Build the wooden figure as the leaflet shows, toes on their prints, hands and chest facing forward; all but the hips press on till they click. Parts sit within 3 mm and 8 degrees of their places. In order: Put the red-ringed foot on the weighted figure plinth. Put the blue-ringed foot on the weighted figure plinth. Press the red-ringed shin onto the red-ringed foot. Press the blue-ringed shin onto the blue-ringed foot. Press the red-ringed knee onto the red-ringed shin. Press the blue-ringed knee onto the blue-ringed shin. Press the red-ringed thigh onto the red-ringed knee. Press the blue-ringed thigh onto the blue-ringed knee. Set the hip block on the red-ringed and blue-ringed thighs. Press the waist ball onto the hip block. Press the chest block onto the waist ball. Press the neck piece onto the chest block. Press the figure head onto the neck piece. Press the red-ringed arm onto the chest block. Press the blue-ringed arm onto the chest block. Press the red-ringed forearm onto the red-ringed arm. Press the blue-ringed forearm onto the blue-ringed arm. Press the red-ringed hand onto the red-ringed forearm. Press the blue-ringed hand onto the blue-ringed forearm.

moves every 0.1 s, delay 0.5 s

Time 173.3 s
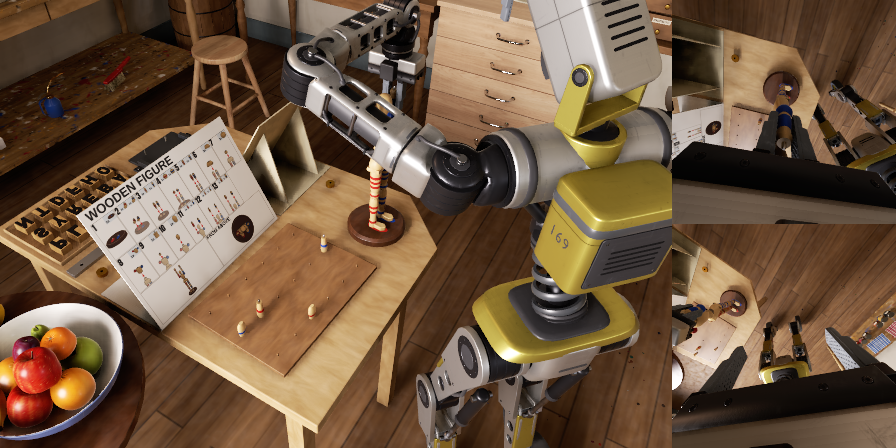C544 R598615519500600500596500527110e661575486 L532666516500600500585500447018e489616459

hold
hold
hold
hold
L500488500
L500475500
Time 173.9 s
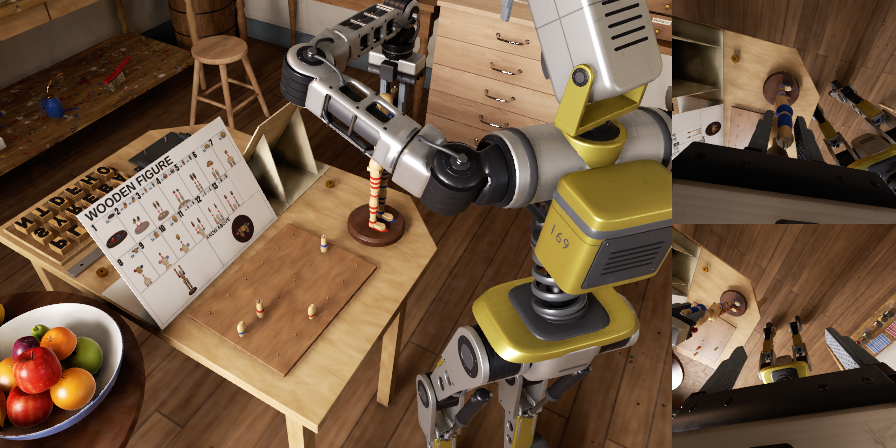C544 R598615519500600500596500527110e661575486 L532667516500600500585500447030e489616459

L500466500
L498464499
L488470495
L476479489500500500496
L463489483
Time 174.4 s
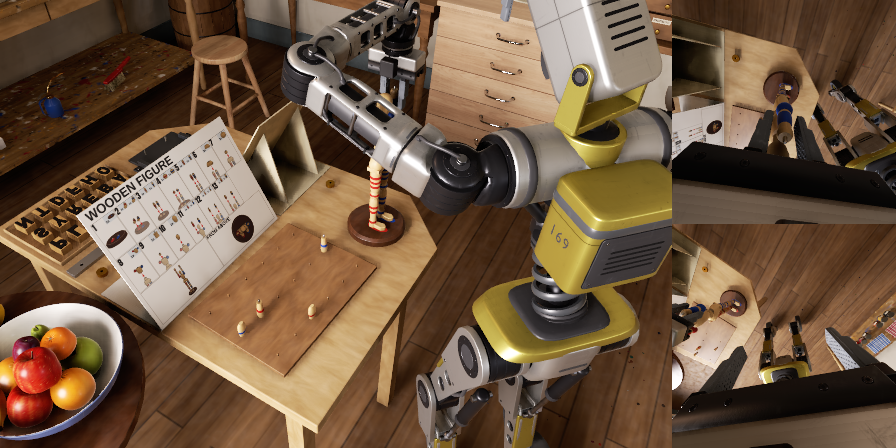C544 R598615519500600500596500527110e661575486 L532661516500600500585500447030e489614459

L455498479e478506468
L455510474e476511462
L459520470
L464526469
L468531468
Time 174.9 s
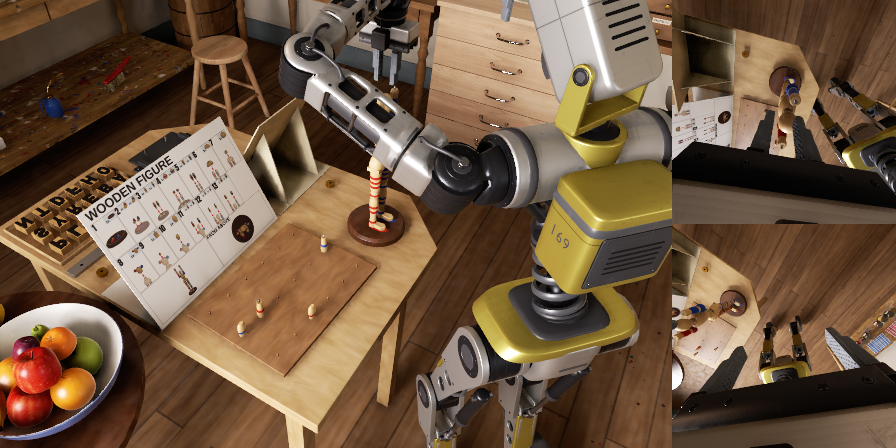C544 R598615519500600500596500527110e661575486 L520648511501600500585500448026e486611452

L472534467
L475536467
L477537467
L477537467
L478538468
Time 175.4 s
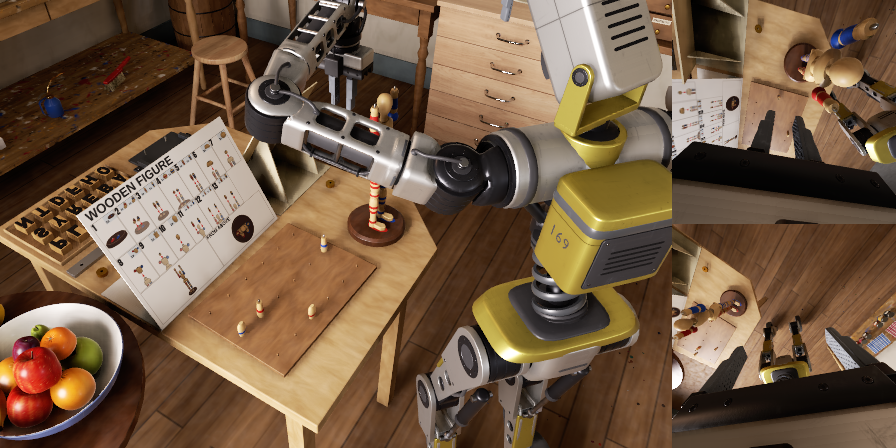C544 R598615519500600500596500527110e661575486 L499661494501600500585500447026e474620430

L479538468
L479539467
L479539467
L480539467
L480538468e513513467
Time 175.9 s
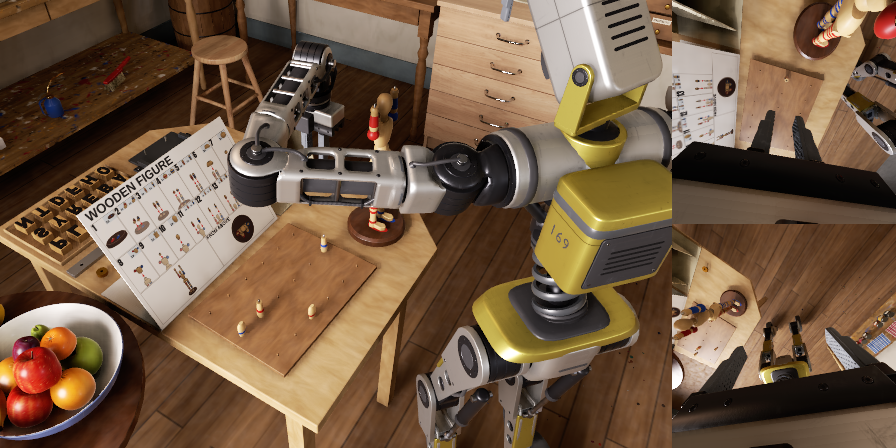C544 R598615519500600500596500527110e661575486 L488679477501600500585500447026e471633407

L479538467e513512469
L479538468
L479539467
L479538468
L479538467500499501500
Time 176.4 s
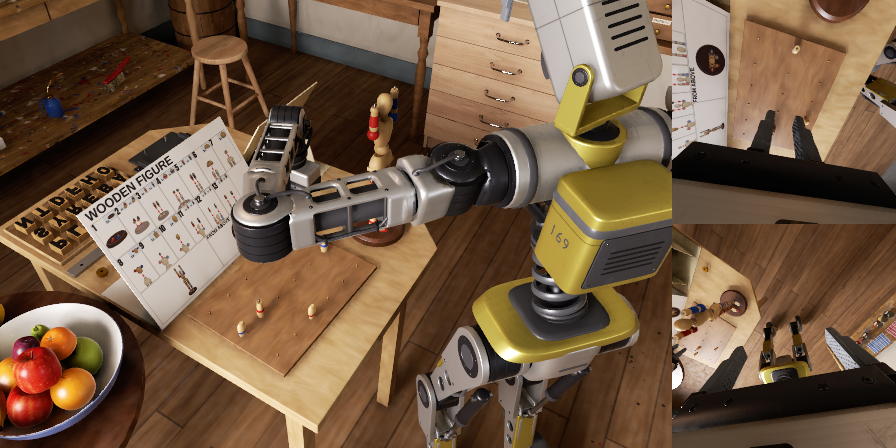C544 R598615519500600500596500527110e661575486 L477701459501600500585499447026e477641387

L480537469e507502489
L484530475e504504495
L489521484
L495511492
hold
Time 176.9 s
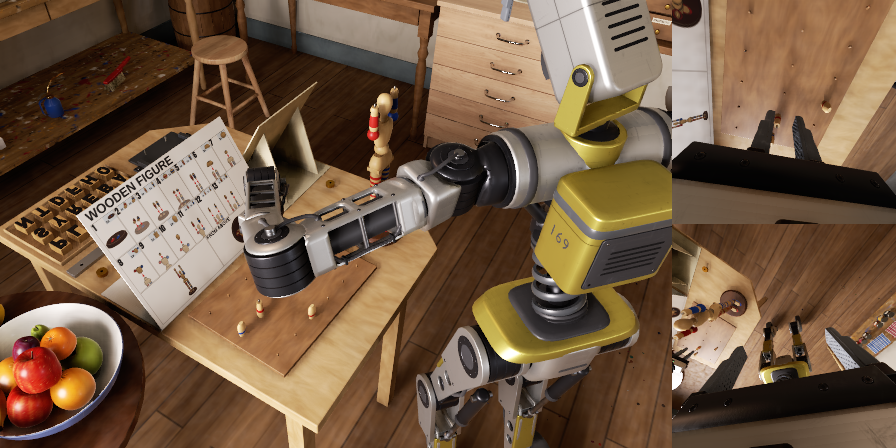C544 R598615519500600500596500527110e661575486 L464724439500600500585500448026e482642376

L500500500
hold
hold
L500510501
L500520502e490493515
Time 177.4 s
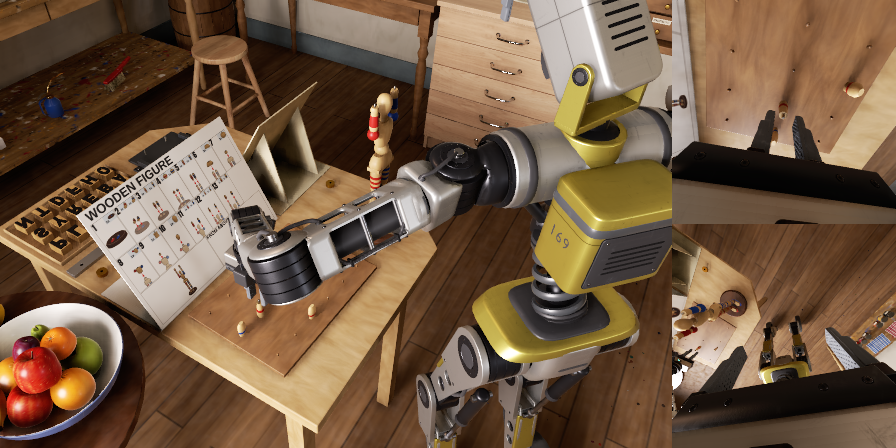C544 R598615519500600500596500527110e661575486 L460732433500600500585500448026e484643374

L499523501e488490519
L500521500e489494520
L500517500e492495515
L500513500e494499513
L500507500e496499508
L500502500e499499502
hold
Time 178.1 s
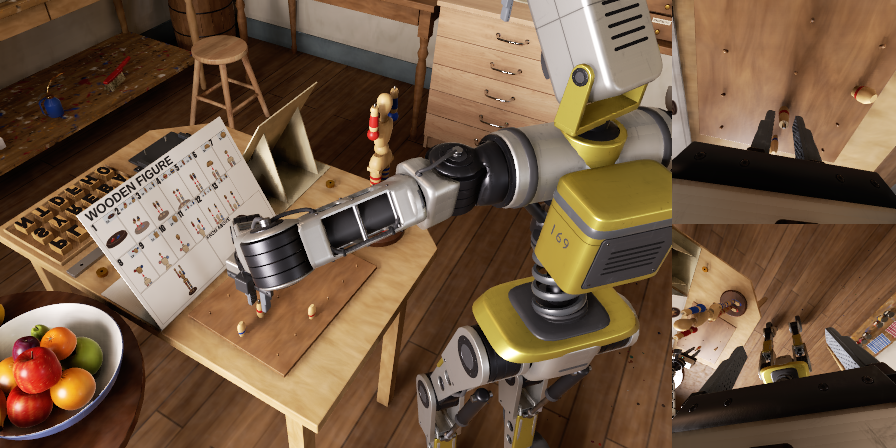C544 R598615519500600500596500527110e661575486 L460741433500600500585500448026e479640382

hold
hold
L500500500500500500474
hold
hold
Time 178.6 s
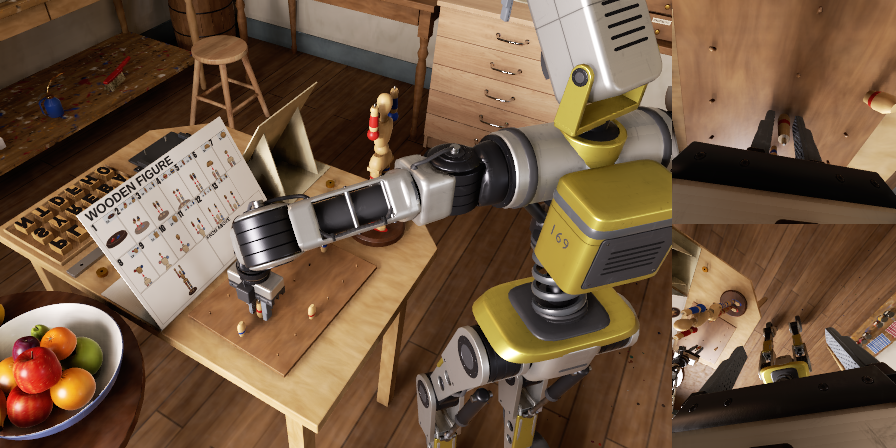C544 R598615519500600500596500527110e661575486 L460745433500600500585500448026e477639385

hold
hold
hold
L500489500
L501477501
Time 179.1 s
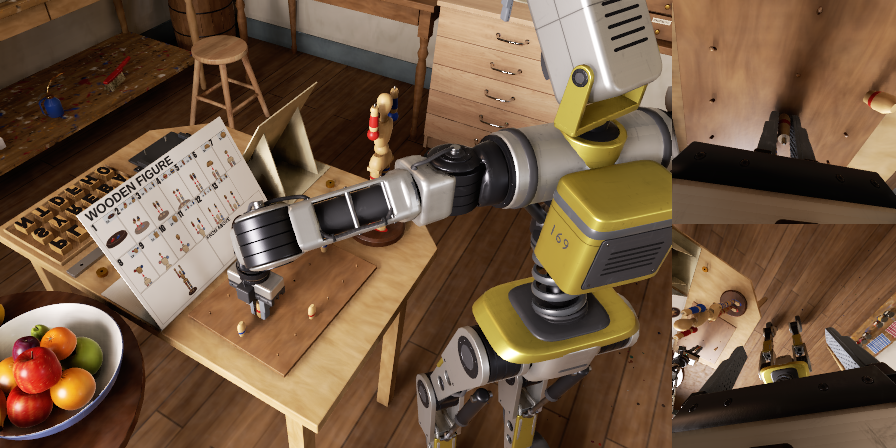C544 R598615519500600500596500527110e661575486 L460745433500600500585500448016e477639385

L507467507
L513462514
L519461520
L523462524
L525462525
L525463526
L525464527
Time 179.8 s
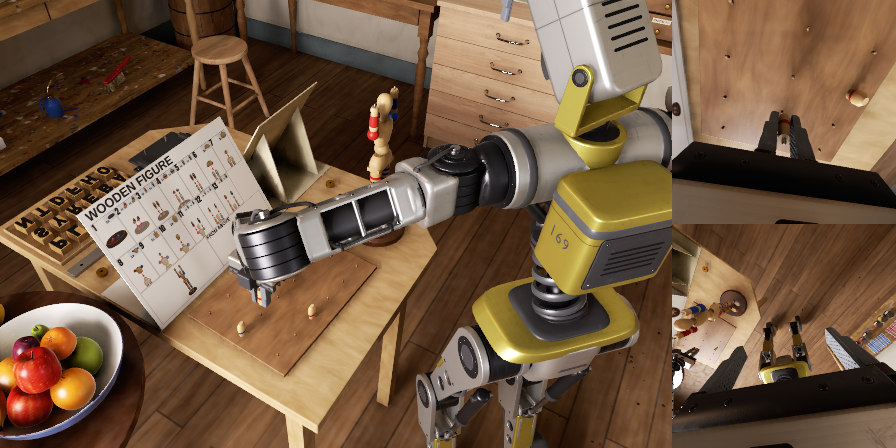C544 R598615519500600500596500527110e661575486 L463732436500600500585500448016e481638378

L526464527
L526464527
L525464527
L525464527
L525464526
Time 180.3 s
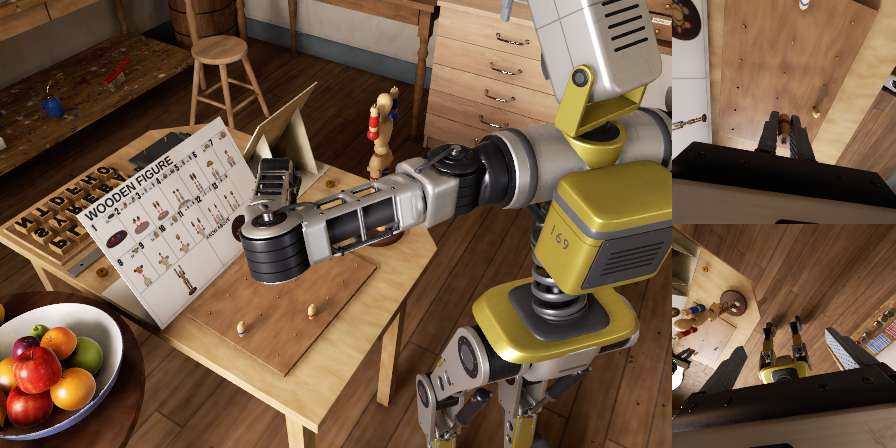C544 R598615519500600500596500527110e661575486 L476711450500600500585501448016e480637380

L526464526
L526464526
L525464527500501499500
Re500499500 L525464527e497484542
L525464526500500500500
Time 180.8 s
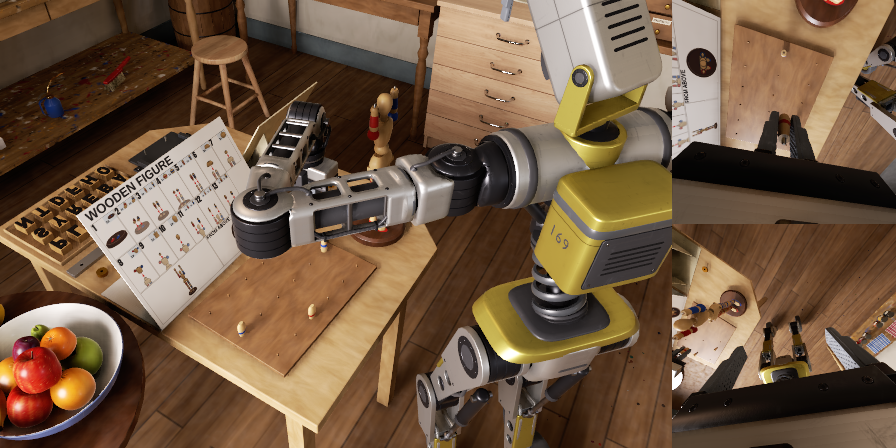C544 R598615519500600500596500527110e661575486 L490690465500600500585500448016e474637395

L525463526
L525464526
L525464527
L524464526
L523466525e515476533
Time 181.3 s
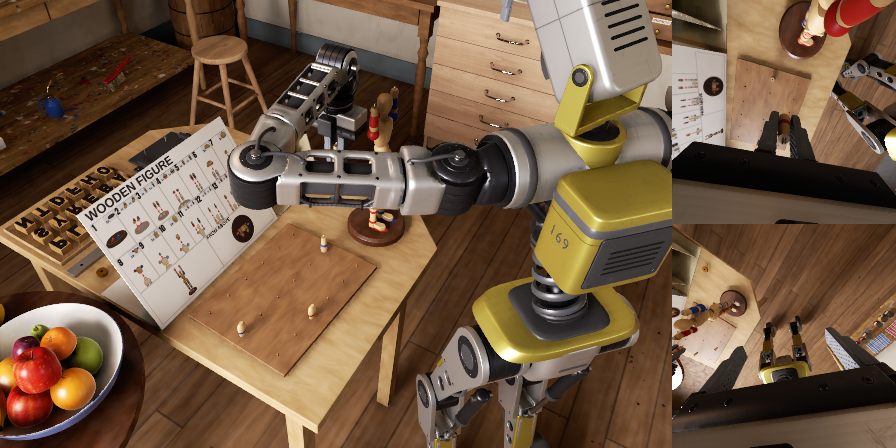C544 R598615519500600500596500527110e661575486 L504670480500600500585500448016e471630417

L519473520e515475524
L514481514e512480515
L507491507e506489506
hold
L499500500
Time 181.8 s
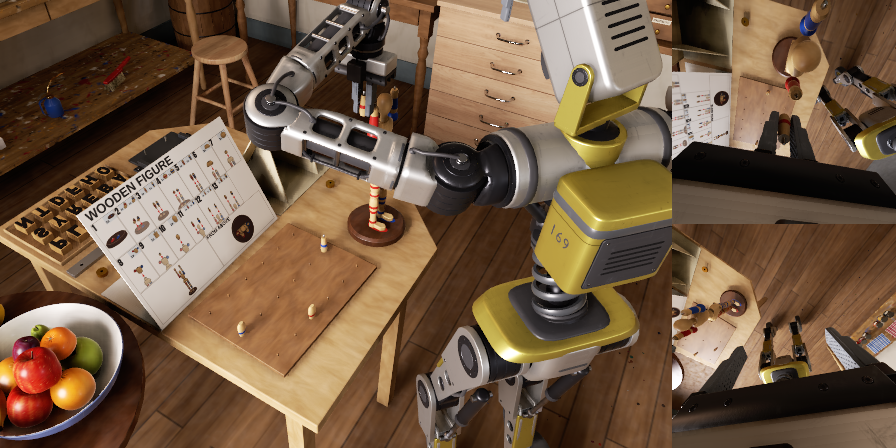C544 R598615519500600500596500527110e661575486 L517650494500600500585500448016e477619439

hold
hold
hold
hold
L500509500
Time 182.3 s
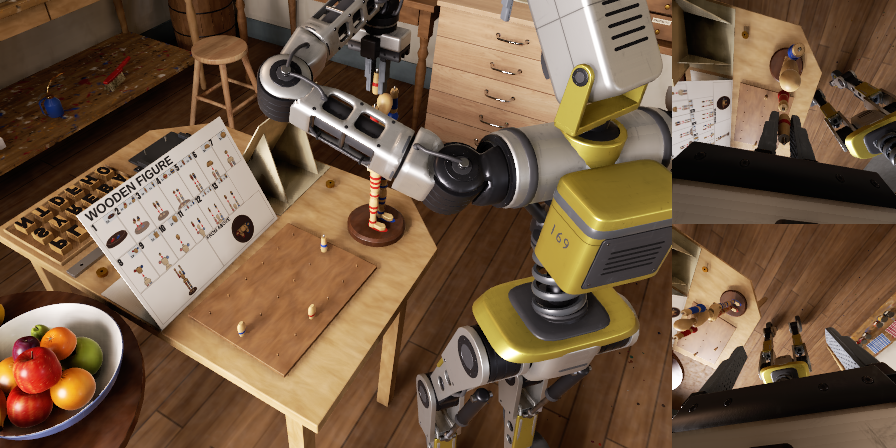C544 R598615519500600500596500527110e661575486 L521645498500600500585500448016e480613443

L500517501
L500517501
L500514500
L500508500
hold
L500500500
hold
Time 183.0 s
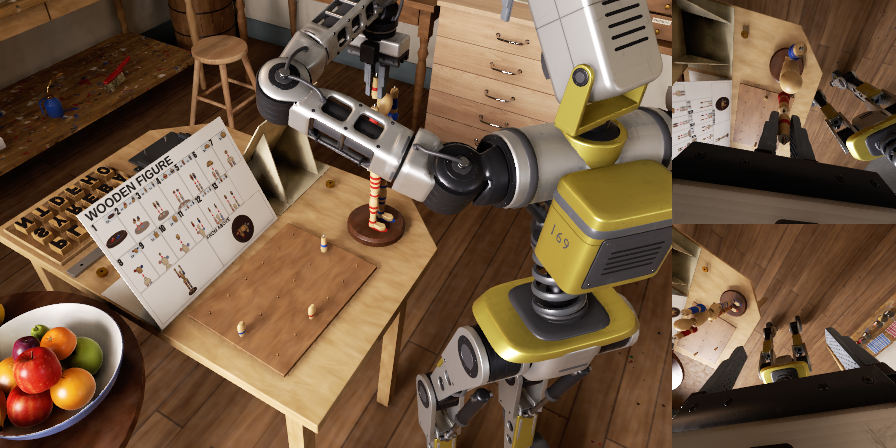C544 R598615519500600500596500527110e661575486 L521650498500600500585500448016e479616442

hold
L500504500
L500508500
L500510500
L500513500
hold
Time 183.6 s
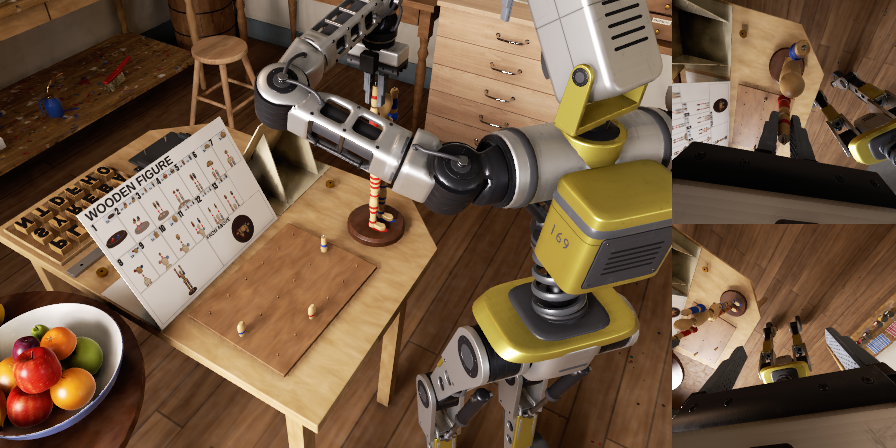C544 R598615519500600500596500527110e661575486 L521653498500600500585500448016e479617442

hold
hold
hold
L499505500
L499503500
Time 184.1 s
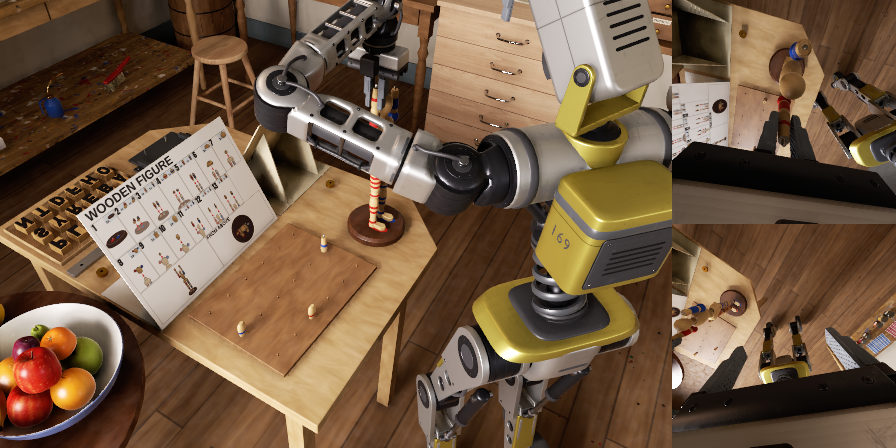C544 R598615519500600500596500527110e661575486 L521655498500600501585501448016e479618442

L500500501
L500498500
L500498500
hold
hold
hold
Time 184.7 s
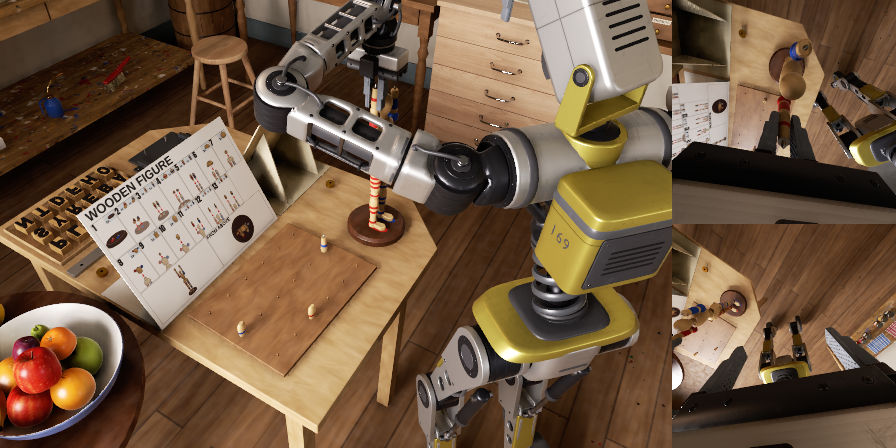C544 R598615519500600500596500527110e661575486 L521655498500600501585500448016e479618442

L500500500
L500502500500500500511
hold
hold
hold
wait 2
